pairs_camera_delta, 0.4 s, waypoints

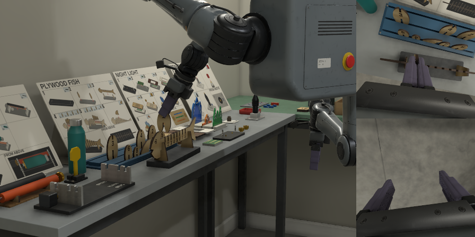R 499 160 2153, -4 97 24, 28 -22 93, 94. L -44 -21 1908, -46 82 35, 41 -15 90, 5. Base. Camera 1321, -1 -99 -16

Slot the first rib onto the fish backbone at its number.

R: position x=+0 y=+0 z=+0 | L: position x=+1 y=+12 z=+1 rotation rx=-0.2 ry=-0.3 rz=-0.1 grip=-5 | base forward=+0 left=+0 turn_left=+0.0
